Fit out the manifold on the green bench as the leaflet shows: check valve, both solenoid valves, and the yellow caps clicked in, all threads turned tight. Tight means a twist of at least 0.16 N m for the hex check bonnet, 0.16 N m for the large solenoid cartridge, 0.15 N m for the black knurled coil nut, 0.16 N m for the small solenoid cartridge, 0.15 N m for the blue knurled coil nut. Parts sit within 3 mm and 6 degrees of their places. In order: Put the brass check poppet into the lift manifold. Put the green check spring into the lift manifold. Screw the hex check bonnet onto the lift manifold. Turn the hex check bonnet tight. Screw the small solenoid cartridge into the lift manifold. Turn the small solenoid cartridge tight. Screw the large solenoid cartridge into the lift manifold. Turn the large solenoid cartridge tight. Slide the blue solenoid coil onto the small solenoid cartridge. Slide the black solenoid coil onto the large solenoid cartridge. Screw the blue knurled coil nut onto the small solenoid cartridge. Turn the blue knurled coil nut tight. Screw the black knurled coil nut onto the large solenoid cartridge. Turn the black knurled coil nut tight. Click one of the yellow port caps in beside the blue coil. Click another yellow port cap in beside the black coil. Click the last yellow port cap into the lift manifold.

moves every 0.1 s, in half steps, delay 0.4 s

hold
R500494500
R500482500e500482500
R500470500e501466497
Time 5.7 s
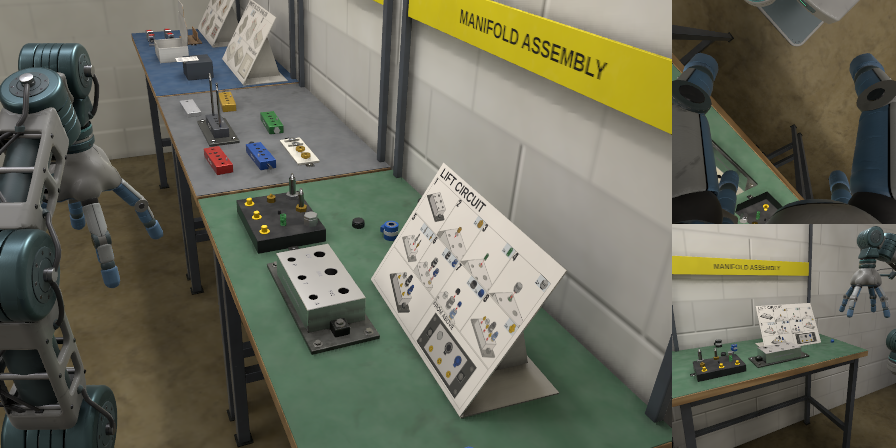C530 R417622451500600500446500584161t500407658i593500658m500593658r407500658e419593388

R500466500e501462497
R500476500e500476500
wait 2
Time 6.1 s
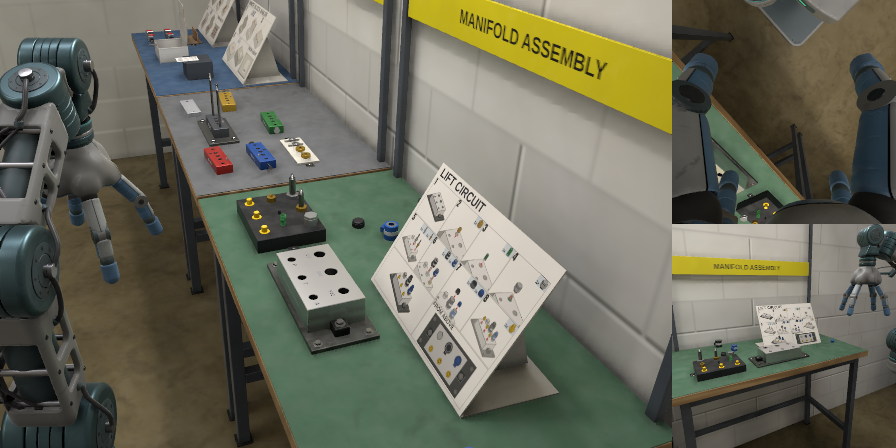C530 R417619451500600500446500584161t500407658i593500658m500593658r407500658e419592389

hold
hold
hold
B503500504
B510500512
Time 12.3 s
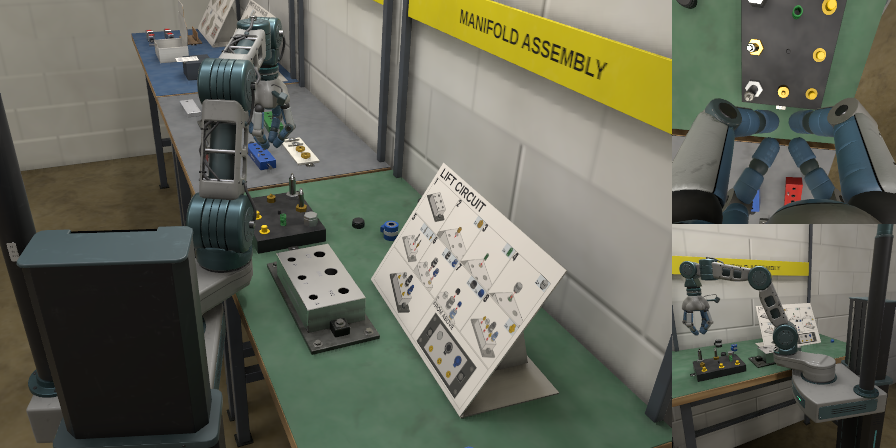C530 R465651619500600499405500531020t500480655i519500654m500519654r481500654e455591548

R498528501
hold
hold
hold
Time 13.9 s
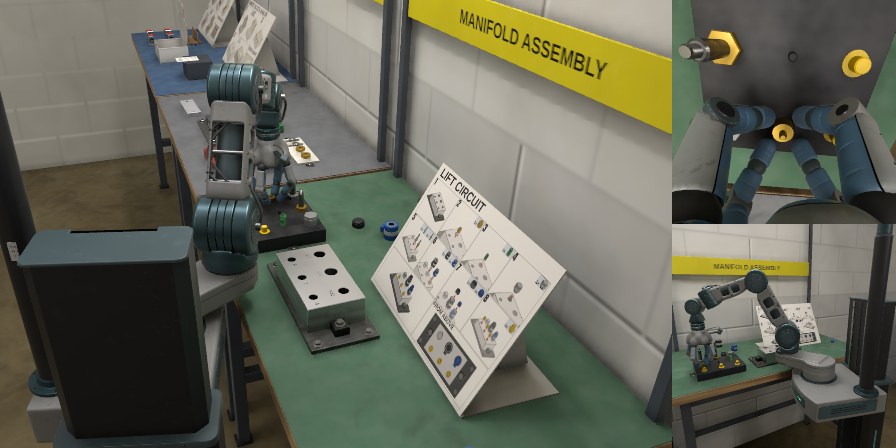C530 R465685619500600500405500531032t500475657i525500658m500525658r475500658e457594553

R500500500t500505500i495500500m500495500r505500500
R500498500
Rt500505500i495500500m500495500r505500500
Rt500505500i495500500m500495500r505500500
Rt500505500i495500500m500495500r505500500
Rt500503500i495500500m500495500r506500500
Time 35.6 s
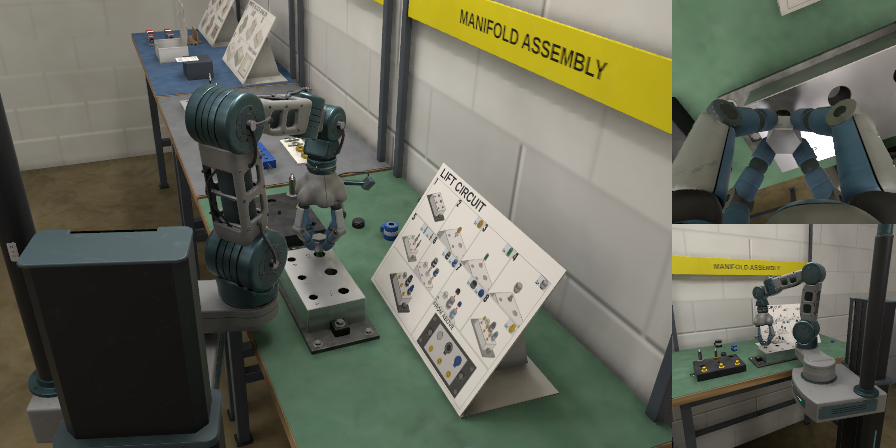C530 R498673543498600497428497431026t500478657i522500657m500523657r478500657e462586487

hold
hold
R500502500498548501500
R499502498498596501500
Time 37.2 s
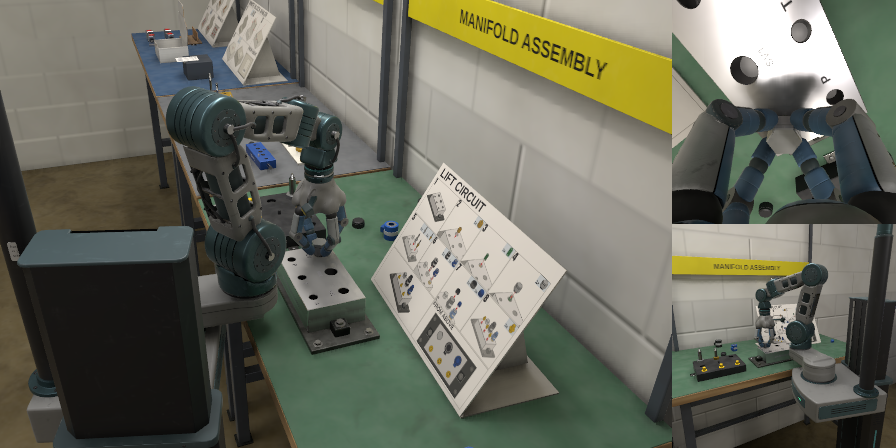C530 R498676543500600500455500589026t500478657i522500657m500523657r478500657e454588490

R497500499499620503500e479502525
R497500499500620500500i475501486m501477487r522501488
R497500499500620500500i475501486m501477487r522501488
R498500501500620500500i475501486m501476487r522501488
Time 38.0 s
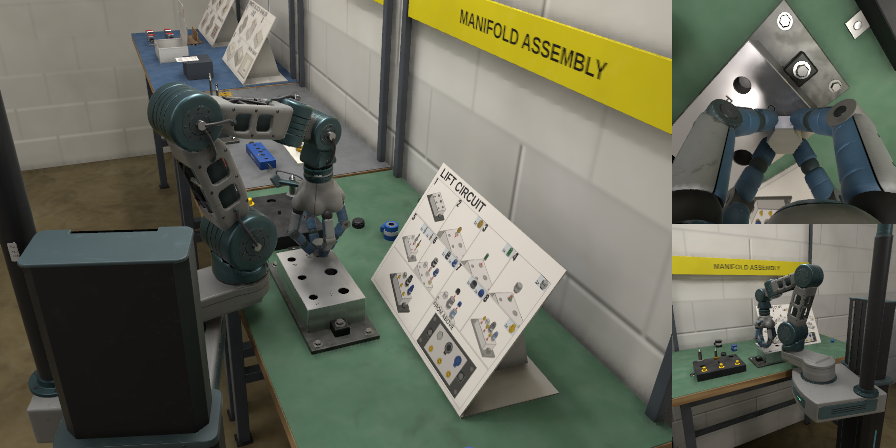C530 R498676543501600500596500529026t500478657i522500657m500523657r478500657e444589500

R498500501502618499500i475501486m501477487r521501489
R500500500500618500500i475501486m501477487r521501489
R500500500500620500500i475501486m501477487r521501489
R500500500500620500500i475501486m501477487r521501489
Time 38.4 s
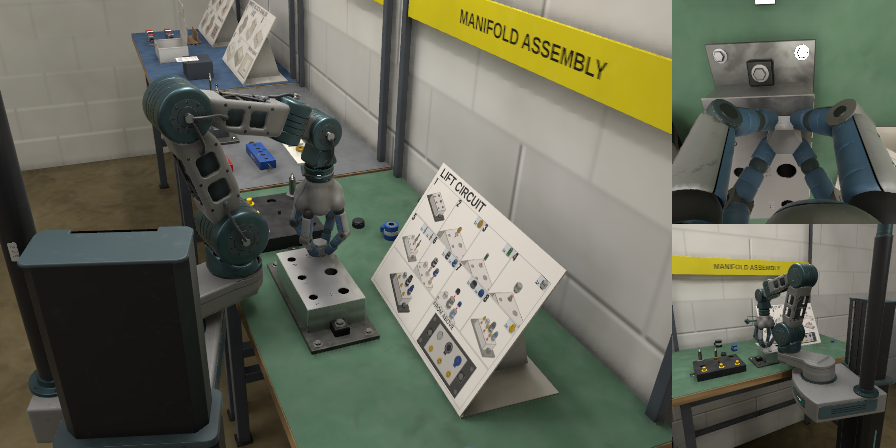C530 R498677543500600500584500445026t500478657i522500657m500523657r478500657e439589508

R500500500499620498500i475501486m501477488r521501489
R500500500499620498500t500511495i481501490m501482491r516501492e489498522
R500500500499620498500t500504498i493500497m500494497r506500497e488496532
R500500500500612500500t500499500i501500500m500501500r499500500e487492543
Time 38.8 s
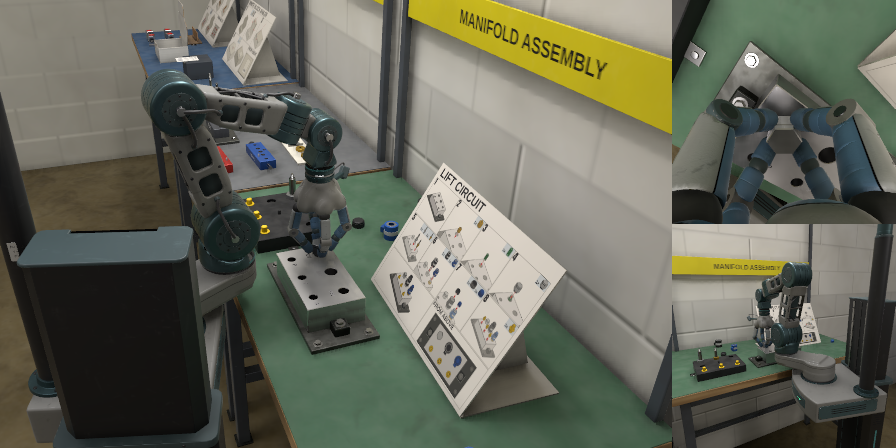C530 R498677543499600500512500401026t500478657i522500657m500523656r478500657e436588515

R498500501500572500500t500497500i503500500m500503500r497500500
R499500498499528498500t500495500i505500500m500505500r495500500
Rt500493500i506500500m500507500r493500500
R500500500t500494500m500505500r495500500
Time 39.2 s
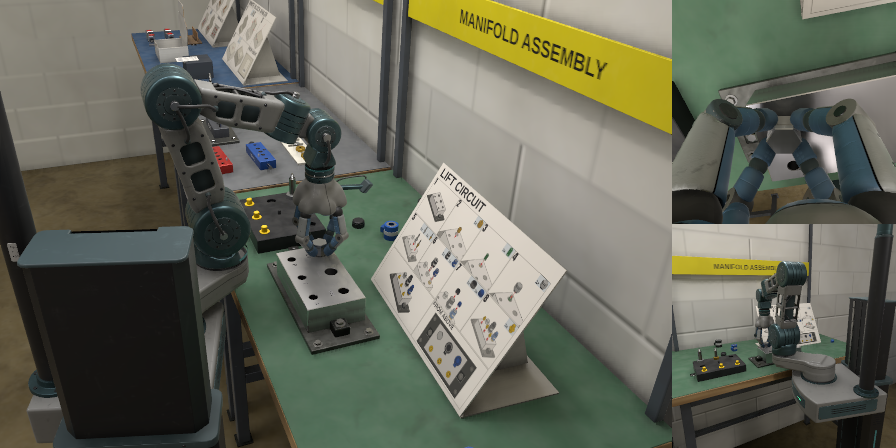C530 R498677543500600500432500427026t500478657i522500657m500523657r477500657e434587521

Rt500497500
R501500502500472500500
R500500500500426500500
R500500500500392500500
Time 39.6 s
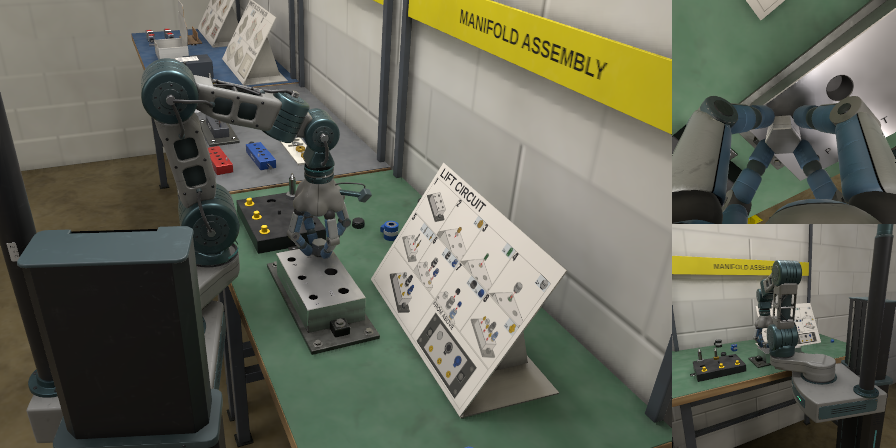C530 R498677543500600500412500452037t500472657i527500657m500528657r473500657e432587525

R500500500500382500500
R500500500500380500500
R500500500500378500500
R500500500500380500500
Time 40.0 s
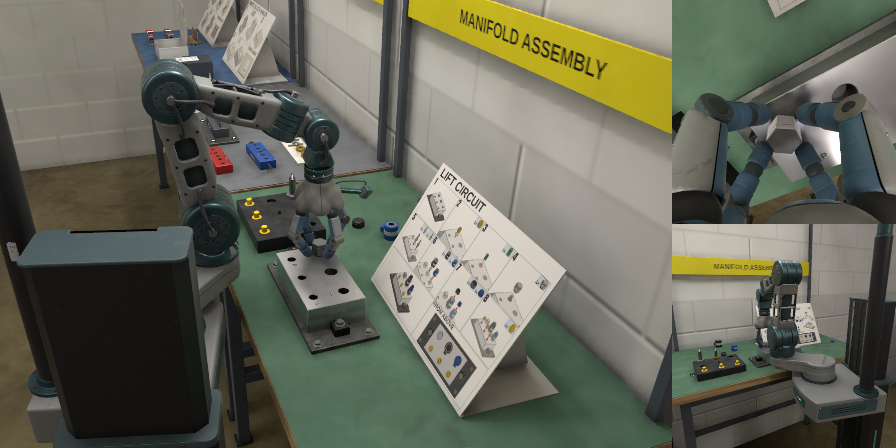C530 R498677543500600500426500433043t500469657i530500657m500531657r470500657e433587524

R500500500498380501500e513504470
R500498500500380500500
R502498499501380502500
R500500500501380502500
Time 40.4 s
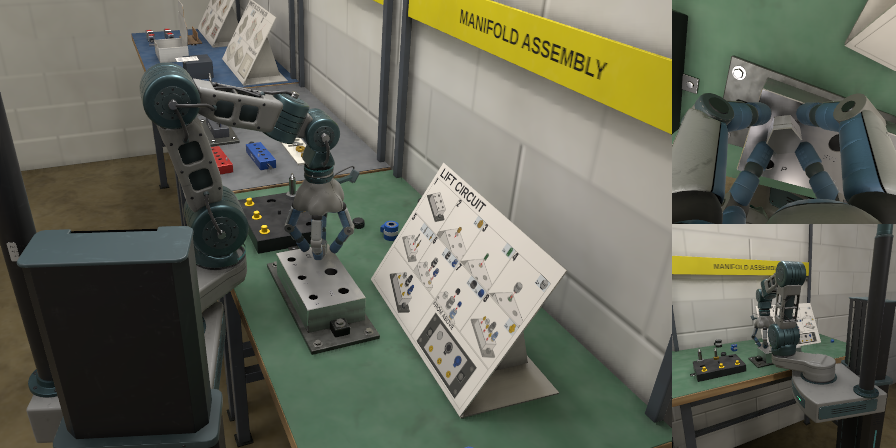C530 R498677543500600500504500400043t500469657i531500657m500531657r470500657e434587520

R500500500500380500500
R500500500500380500500
R500500500500378500500e523502462
R500500500500378500500
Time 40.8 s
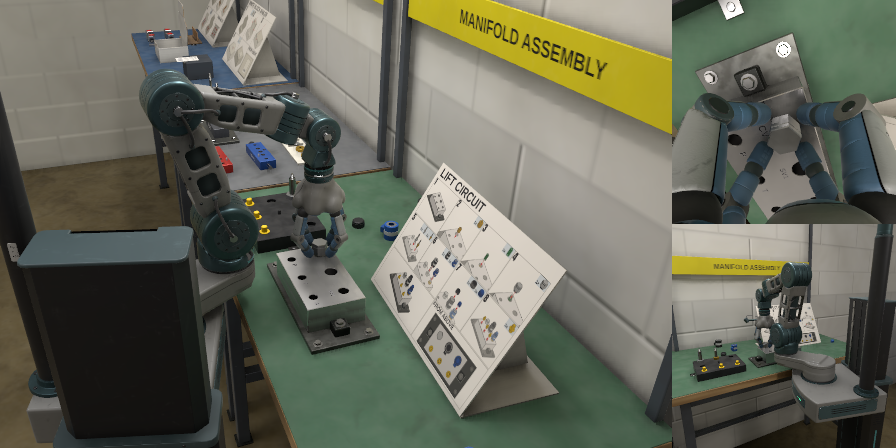C530 R498676543500600500579500439043t500469657i531500657m500531657r470500657e436588514

R500500500500380500500
R500500500500380500500
R500500500500380500500
R500500500500380500500
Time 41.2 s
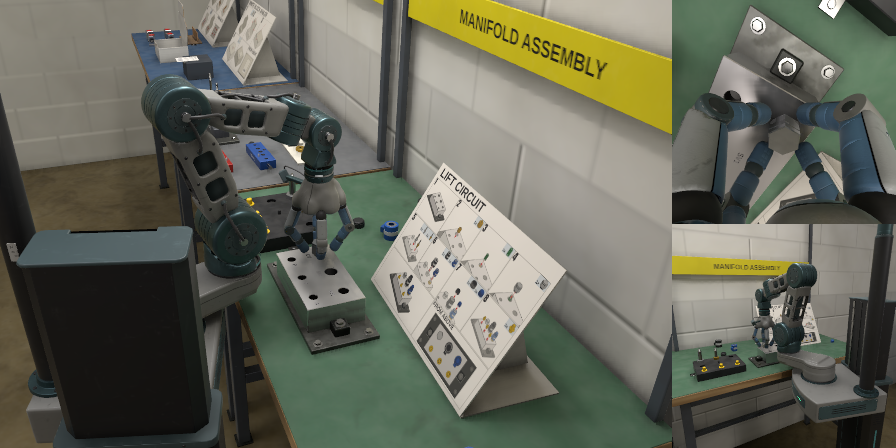C530 R498677543500600500598500522043t500469657i531500657m500531657r470500657e440589507

R500500500500380500500
R500500500500380500500
R500498500500380500500
R500498500500380500500
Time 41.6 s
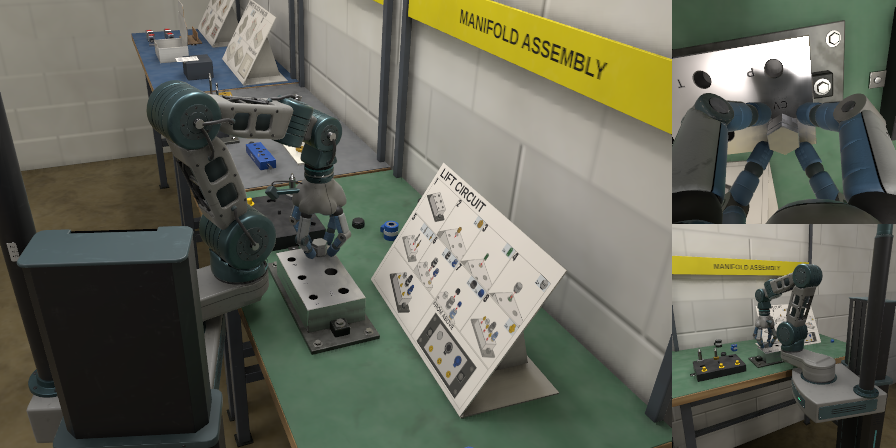C530 R498677543500600500545500589043t500469657i531500657m500531657r470500657e444589500

R500500500500380500500
R500500500500380500500
R500500500500380500500
R500500500500380500500
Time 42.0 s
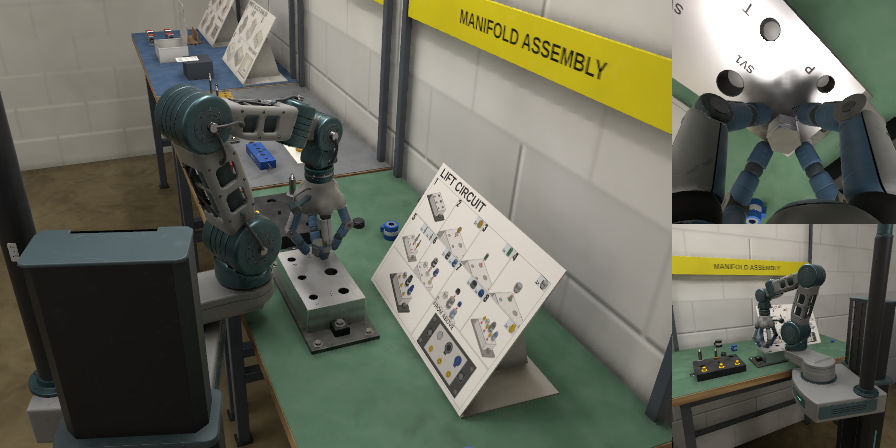C530 R498676543500600500460500592043t500469657i531500657m500531657r470500657e450588494

R500500500500380500500
R500500500500380500500t500504500i496500500m500497500r504500500
R501498502502380499500e523496483
R500500500502406499500t500504500i496500500r504500500e525494484
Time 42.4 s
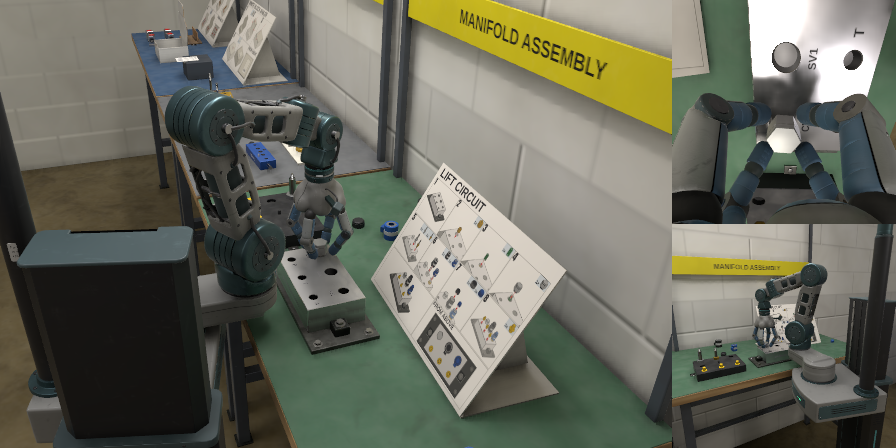C530 R498676543500600500404500528043t500469657i531500657m500531657r470500657e455588490

R499500498500452500500t500504500i496500500m500497500r504500500
Rt500504500i496500500m500497500r504500500
Rt500504500i496500500m500497500r499500500
Rt500504501i501500500m500497501r499500500
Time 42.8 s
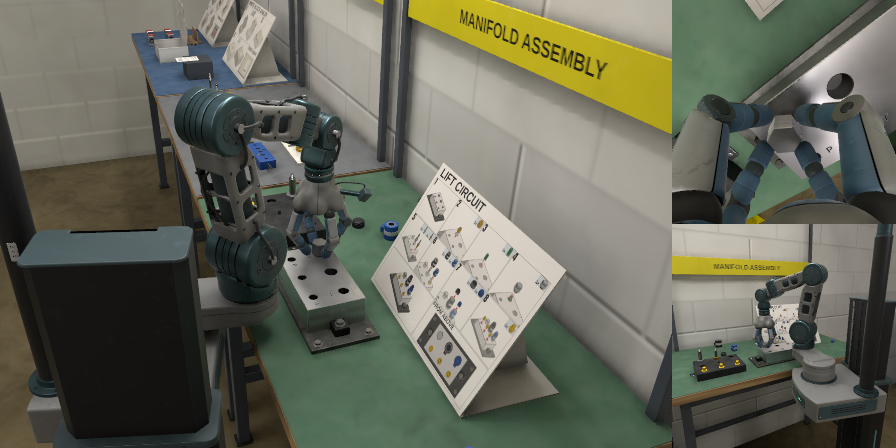C530 R498676543500600500417500444038t500472657i528500657m500529657r472500657e460587487

R500500500500508500500t500502501m500497501
R500500500500548500500t500499500i501500500m500496501
R500500500500594500500m500498500
R500500500500618500500t500508496i490500496m500491496r509500496
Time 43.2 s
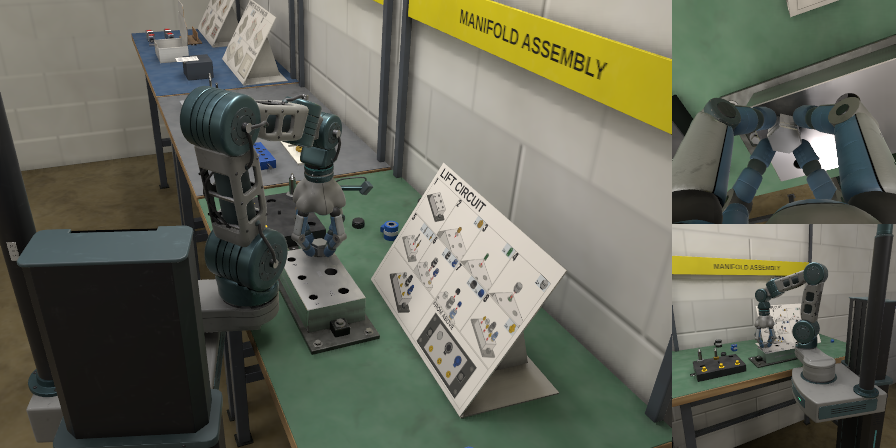C530 R498676543500600500431500428031t500476657i526500658m500526657r475500658e461586486

R500500500500622500500t500516494i481500492m500483491r518500492
R500500500500622500500t500519491i475500487m500476486r524500488
R498500501500620500500i478500489r521500490
R498500501500620500500i479500489
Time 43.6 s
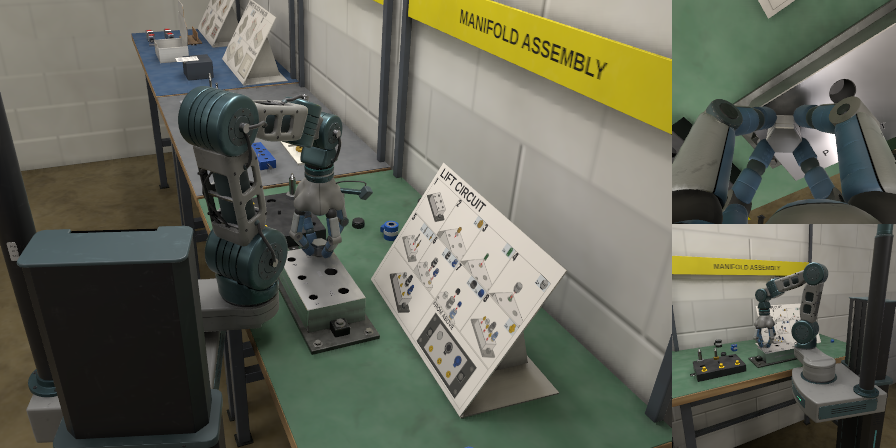C530 R498676543500600500411500455029t500476658i527500658m500524658r473500658e460586487

R498500501500620500500t500517492
R499500503500622500500
R499500503500622500500e482504517
R499500503500620500500
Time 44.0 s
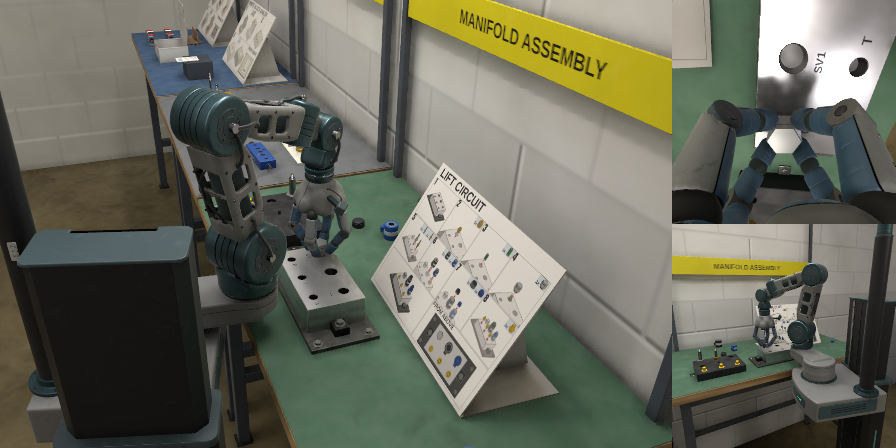C530 R498677543500600500409500541025t500478657i523500656m500523657r478500656e456587489

R501500502500620500500
R501500502500622500500
R501500502500622500500
R501500502500620500500
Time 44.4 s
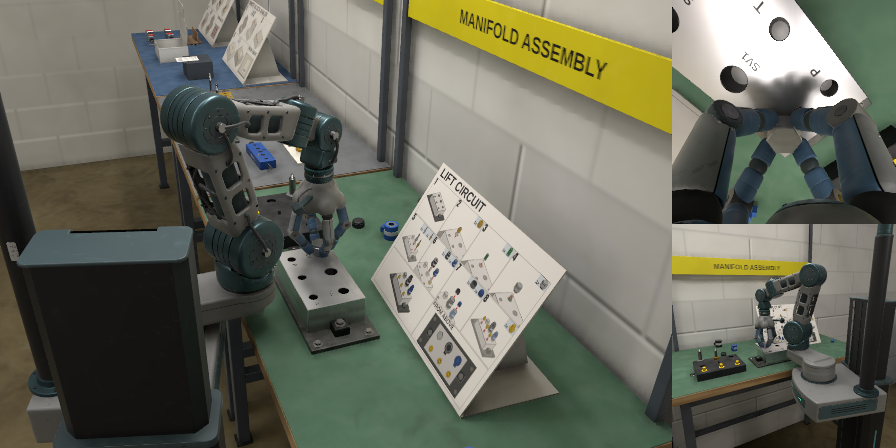C530 R498677543500600500473500596025t500478657i522500656m500523657r478500656e452588493

R501500502502620499500
R501500502502620499500
R501500502500622500500
R501500502500622500500e481500528
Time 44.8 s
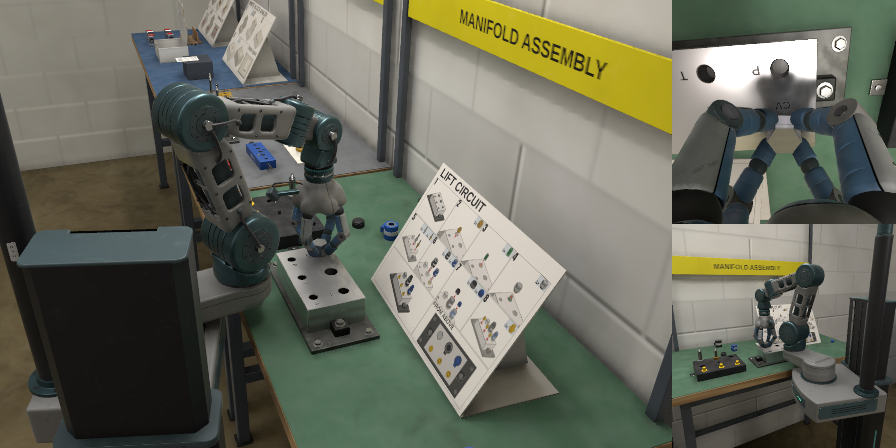C530 R498677543500600500557500582025t500478657i522500656m500523657r478500656e447589498

R501500502500620500500
R500500500500620500500
R500500500499622498500
R500500500499622498500
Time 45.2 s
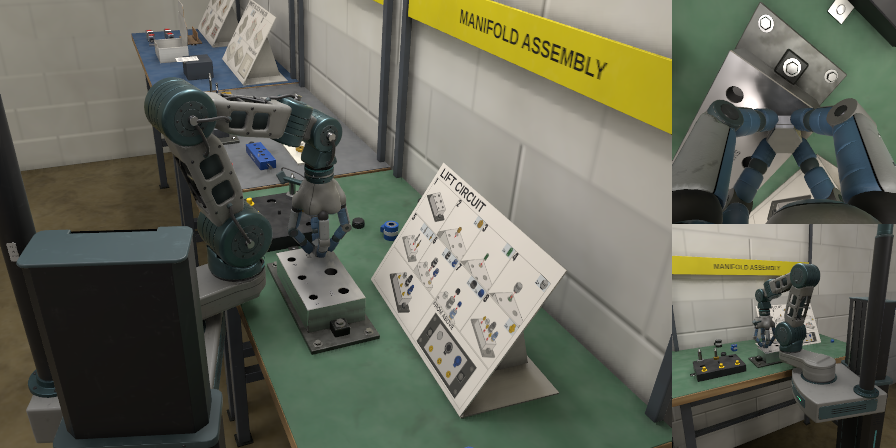C530 R498677543500600500600500508025t500478657i522500656m500523657r478500656e441589505

R500500500500620500500
R500500500500620500500
R500500500499620498500e489496522
R500500500499622498500
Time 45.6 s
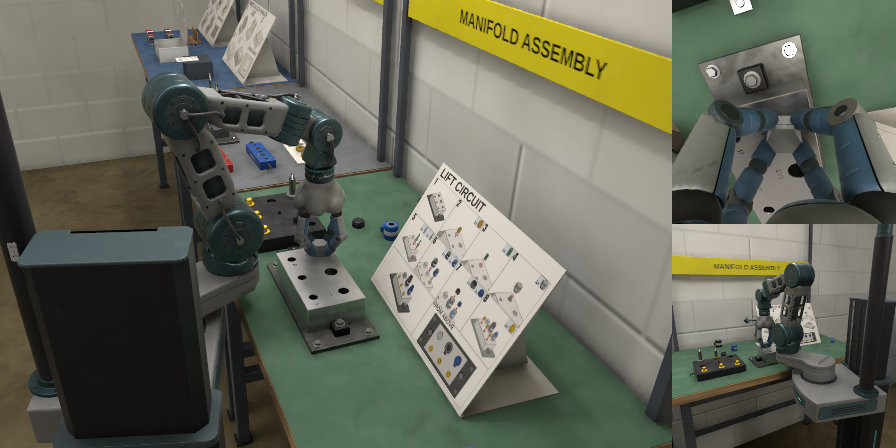C530 R498677543500600500570500428025t500478657i522500656m500523657r478500656e437588512

R500500500500622500500t500513495i484499493m500482491r515499493
R498500501500622500500t500504498i495500498m500494497r505500498
R498500501500612500500t500499500i501500500m500501500r499500500e490496535
R498500501498572501500t500497500i503500500m500503500r497500500
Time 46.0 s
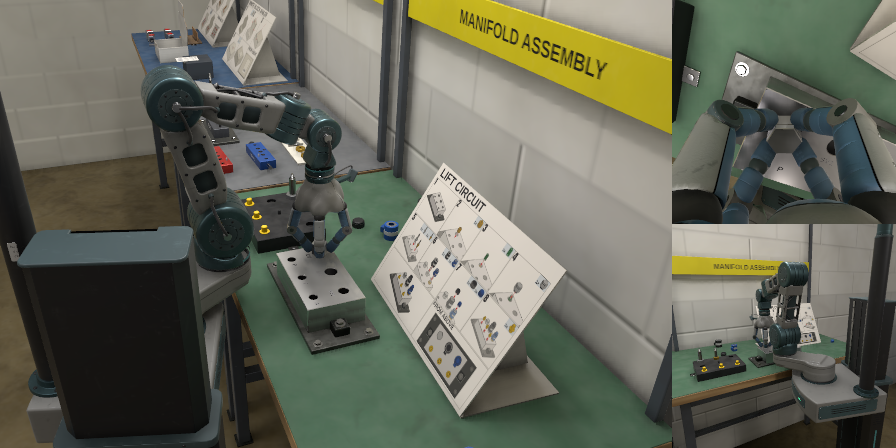C530 R498677543500600500490500401025t500479657i522500656m500523657r478500656e435588518

Rt500495500i505500500m500505500r495500500
Rt500492500i507500500m500506500r492500501
Rr495500501
Rt500497500i502500501
